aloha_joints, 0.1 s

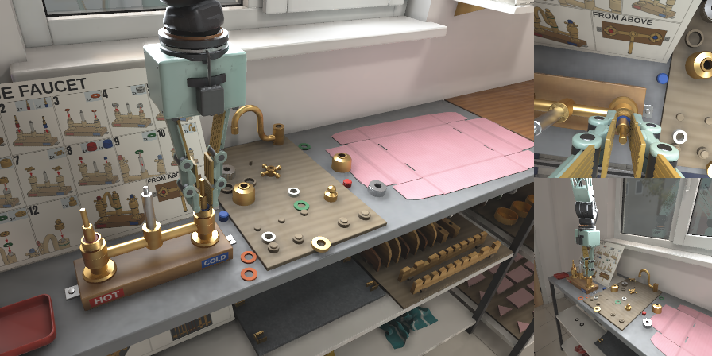R joints -37 48 110 0 22 37, 615 439 907, 0 0 -100, 0 -100 0, 18. Torso joints 231. Camera 109 617 1303, 71 -42 -56, -48 -87 5
[-0.644, 0.833, 1.918, -0.004, 0.390, 0.650, 0.10, 0.231]

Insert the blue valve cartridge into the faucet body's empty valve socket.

[-0.644, 0.834, 1.918, -0.003, 0.389, 0.650, 0.16, 0.231]
